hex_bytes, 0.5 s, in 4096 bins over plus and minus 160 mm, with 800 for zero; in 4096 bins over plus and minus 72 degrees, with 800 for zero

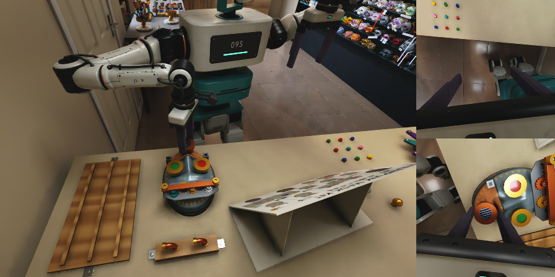R -57 500 479, 0 100 0, -29 0 -96, 59. L 378 296 726, 0 100 0, -93 0 -38, 128. Base. Camera 610, 3 70 71, 100 -4 0

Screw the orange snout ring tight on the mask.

8008008007FD8029D396F800800800800800800000800800800
